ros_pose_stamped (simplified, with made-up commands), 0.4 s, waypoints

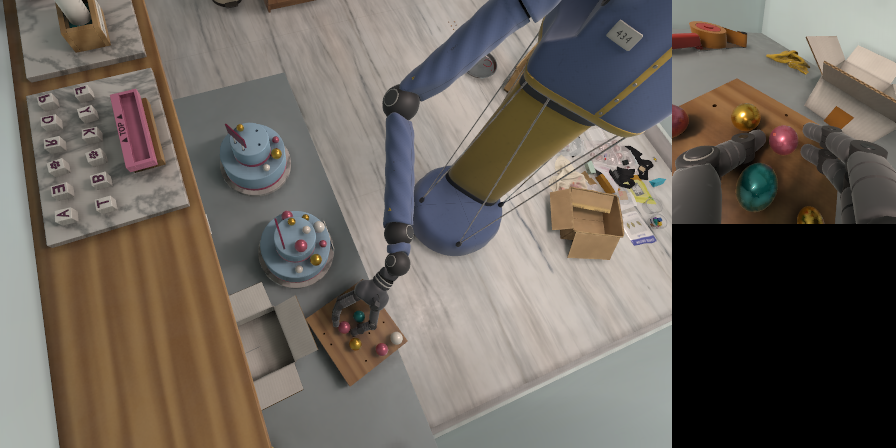R 1028 -192 82, 83 -7 -55, 7 -97 23, 47, tips 0 -35 177, 15 34 178, -15 34 178. Base. Camera 1157 -250 1262, -31 -13 -94, -57 82 7
pose: {position: {x: 1.0278, y: -0.1924, z: 0.0819}, orientation: {x: 0.875, y: 0.088, z: 0.468, w: 0.085}}
gripper: {position: 0.0465}
thumb: {thumb_x: 0.0000, thumb_y: -0.0353, thumb_z: 0.1768}
index: {index_x: 0.0152, index_y: 0.0337, index_z: 0.1784}
middle: {middle_x: -0.0152, middle_y: 0.0337, middle_z: 0.1780}
base: {forward: 0.0000, left: 0.0000, turn_left: 0.000}

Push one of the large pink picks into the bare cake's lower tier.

pose: {position: {x: 1.0294, y: -0.1923, z: 0.0790}, orientation: {x: 0.875, y: 0.089, z: 0.468, w: 0.085}}
gripper: {position: 0.0398}
thumb: {thumb_x: 0.0000, thumb_y: -0.0302, thumb_z: 0.1767}
index: {index_x: 0.0152, index_y: 0.0287, index_z: 0.1784}
middle: {middle_x: -0.0152, middle_y: 0.0297, middle_z: 0.1780}
base: {forward: 0.0000, left: -0.0001, turn_left: 0.000}
